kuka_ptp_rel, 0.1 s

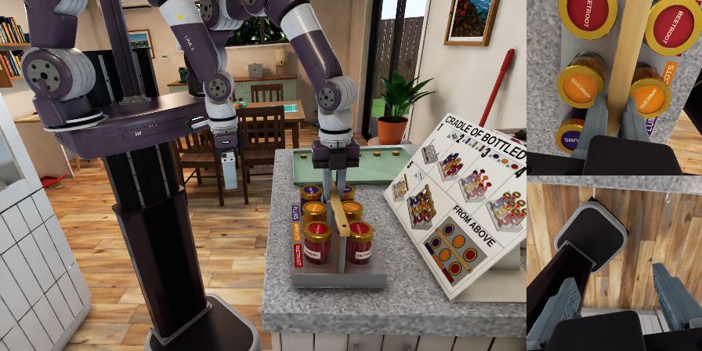R joints -47 15 51 93 0 22 -7, 284 52 174, -1 -1 -100, 81 -59 0, 80. L joints -3 44 29 71 0 35 -47, 518 165 152, 1 0 -100, -77 -64 -1, 18. Torso joints 944. Base. Camera 812 -350 480, -64 63 -43, 72 69 -6

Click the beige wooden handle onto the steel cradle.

L: PTP_REL {A1 0.03, A2 -0.05, A3 -0.04, A4 0.00, A5 0.00, A6 0.09, A7 -0.03}
L: GRIP(9.1)
